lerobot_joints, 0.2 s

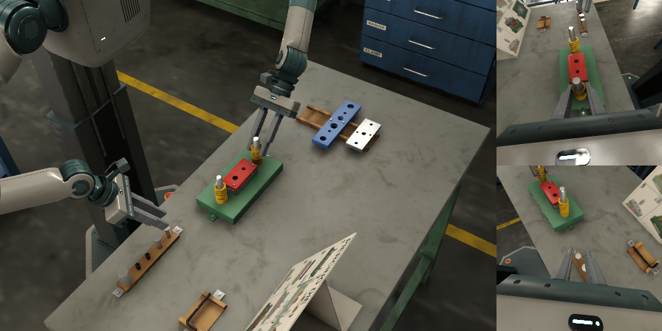R joints 2 70 -46 136 -148 43 18, 387 -249 92, 40 44 -80, 74 -67 0, 27. L joints 61 50 -102 112 -89 29 -45, 455 90 78, -3 -69 -72, -100 4 0, 31. Torso joints 896. Base. Camera 1090 -808 1214, -40 54 -74, 84 55 -6
{"right_j1.pos": 1.9, "right_j2.pos": 69.8, "right_j3.pos": -46.2, "right_j4.pos": 136.2, "right_j5.pos": -147.9, "right_j6.pos": 42.5, "right_j7.pos": 18.4, "right_grip.pos": 21, "left_j1.pos": 61.4, "left_j2.pos": 49.8, "left_j3.pos": -101.8, "left_j4.pos": 111.5, "left_j5.pos": -89.5, "left_j6.pos": 29.3, "left_j7.pos": -45.4, "left_grip.pos": 24, "t1.pos": 896.3, "forward.pos": 0.0, "left.pos": 0.0, "turn_left.pos": 0.0}

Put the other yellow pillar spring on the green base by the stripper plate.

{"right_j1.pos": 1.9, "right_j2.pos": 69.8, "right_j3.pos": -46.2, "right_j4.pos": 136.2, "right_j5.pos": -147.9, "right_j6.pos": 42.5, "right_j7.pos": 18.4, "right_grip.pos": 21, "left_j1.pos": 61.1, "left_j2.pos": 49.7, "left_j3.pos": -101.8, "left_j4.pos": 111.2, "left_j5.pos": -89.5, "left_j6.pos": 29.1, "left_j7.pos": -45.6, "left_grip.pos": 16, "t1.pos": 896.3, "forward.pos": 0.0, "left.pos": 0.1, "turn_left.pos": 0.0}
